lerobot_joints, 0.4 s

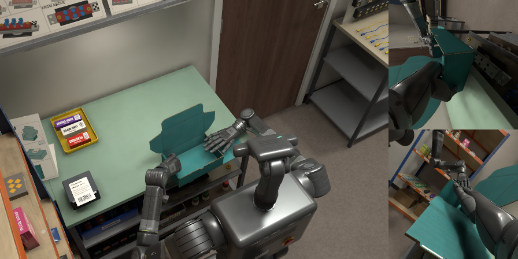R joints 46 20 -29 33 108 -101 -110, 474 -158 851, -13 62 -78, -18 75 63, 30, tips 56 104 74, 26 144 96, 4 153 102, -17 145 98, -40 122 84. L joints 19 24 -27 109 44 -60 -76, 489 96 899, 71 2 -70, 5 100 7, 5, tips 14 -41 121, 20 -61 124, 4 -60 123, -12 -61 122, -27 -62 109. Torso joints 359. Base. Camera -396 459 2360, 54 -30 -78, -47 -88 2
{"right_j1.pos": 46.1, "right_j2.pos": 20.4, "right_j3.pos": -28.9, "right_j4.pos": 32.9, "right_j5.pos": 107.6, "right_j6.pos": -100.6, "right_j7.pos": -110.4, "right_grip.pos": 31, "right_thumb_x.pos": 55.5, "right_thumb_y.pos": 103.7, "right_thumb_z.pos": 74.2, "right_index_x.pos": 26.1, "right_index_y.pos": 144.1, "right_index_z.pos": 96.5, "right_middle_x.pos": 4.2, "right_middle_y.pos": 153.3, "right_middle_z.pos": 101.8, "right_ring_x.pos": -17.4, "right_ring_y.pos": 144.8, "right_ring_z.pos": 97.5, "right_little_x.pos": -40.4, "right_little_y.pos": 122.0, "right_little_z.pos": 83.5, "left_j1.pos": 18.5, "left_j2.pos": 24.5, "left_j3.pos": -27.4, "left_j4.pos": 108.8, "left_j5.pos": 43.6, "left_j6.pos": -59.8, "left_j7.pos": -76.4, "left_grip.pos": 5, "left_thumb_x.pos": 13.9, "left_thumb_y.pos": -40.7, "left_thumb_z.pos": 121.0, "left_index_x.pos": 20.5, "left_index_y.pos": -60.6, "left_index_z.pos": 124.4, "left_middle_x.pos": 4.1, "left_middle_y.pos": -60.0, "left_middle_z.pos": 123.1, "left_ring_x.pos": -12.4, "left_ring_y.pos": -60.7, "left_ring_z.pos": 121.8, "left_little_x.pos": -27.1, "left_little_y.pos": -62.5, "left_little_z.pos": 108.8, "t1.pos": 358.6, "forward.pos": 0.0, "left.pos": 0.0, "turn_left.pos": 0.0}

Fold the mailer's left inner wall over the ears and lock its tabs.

{"right_j1.pos": 45.9, "right_j2.pos": 20.2, "right_j3.pos": -29.4, "right_j4.pos": 32.2, "right_j5.pos": 106.8, "right_j6.pos": -100.3, "right_j7.pos": -111.1, "right_grip.pos": 31, "right_thumb_x.pos": 55.6, "right_thumb_y.pos": 103.6, "right_thumb_z.pos": 74.2, "right_index_x.pos": 30.1, "right_index_y.pos": 143.8, "right_index_z.pos": 94.2, "right_middle_x.pos": 4.4, "right_middle_y.pos": 152.4, "right_middle_z.pos": 102.6, "right_ring_x.pos": -17.5, "right_ring_y.pos": 145.0, "right_ring_z.pos": 97.0, "right_little_x.pos": -40.3, "right_little_y.pos": 119.5, "right_little_z.pos": 87.2, "left_j1.pos": 18.4, "left_j2.pos": 26.3, "left_j3.pos": -26.5, "left_j4.pos": 108.2, "left_j5.pos": 48.8, "left_j6.pos": -58.3, "left_j7.pos": -79.5, "left_grip.pos": 0, "left_thumb_x.pos": 19.1, "left_thumb_y.pos": -69.0, "left_thumb_z.pos": 105.3, "left_index_x.pos": 19.8, "left_index_y.pos": -37.7, "left_index_z.pos": 114.6, "left_middle_x.pos": 4.1, "left_middle_y.pos": -53.3, "left_middle_z.pos": 120.8, "left_ring_x.pos": -12.4, "left_ring_y.pos": -59.6, "left_ring_z.pos": 121.8, "left_little_x.pos": -27.1, "left_little_y.pos": -61.4, "left_little_z.pos": 108.8, "t1.pos": 358.4, "forward.pos": 0.0, "left.pos": -0.1, "turn_left.pos": 0.0}
